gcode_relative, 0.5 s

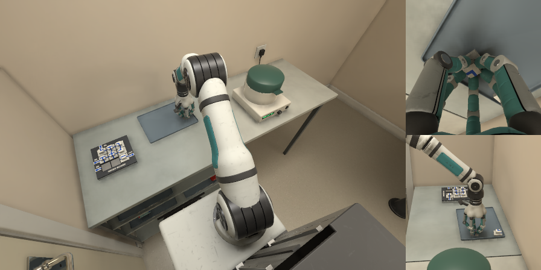R 689 -115 31, 0 0 -100, 98 -20 0, 23, tips 0 -20 147, 16 -5 148, 11 16 148, -11 16 148, -19 -6 148. Base. Camera 8 150 790, 52 -29 -80, -49 -87 0

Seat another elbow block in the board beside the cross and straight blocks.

G91 G1 X-0.1 Y0.3 Z15.4 A0.0 B0.0 C0.0 S4.1
M100 (thumb) 0.0 10.6 -5.5
M100 (index) -11.7 3.5 -8.1
M100 (middle) -7.2 -9.9 -8.6
M100 (ring) 6.5 -8.8 -7.5
M100 (little) 11.5 3.3 -7.8
